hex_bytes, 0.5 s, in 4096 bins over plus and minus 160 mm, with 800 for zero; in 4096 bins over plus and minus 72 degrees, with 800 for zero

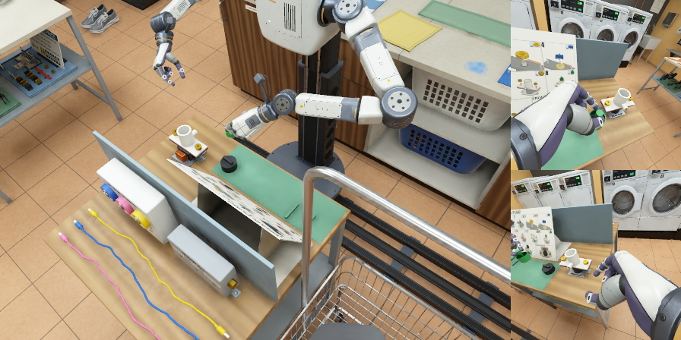R -378 964 1187, 53 71 -46, -65 0 -76, 22, tips 15 21 124, 15 72 125, 7 44 74, -10 41 66, -22 39 60. L -163 961 929, -54 67 52, 70 0 72, 3, tips 15 -33 124, 16 -58 125, 7 -44 64, -10 -41 57, -22 -41 51. Base. Camera 1146, -7 79 61, 100 8 0

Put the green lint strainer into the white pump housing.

800800800800800800C69800800800800800800800800800800800800800800800BF84A1C19795808865FFF8008008008008008008008008007F47F27F27FB7F17F9800800800
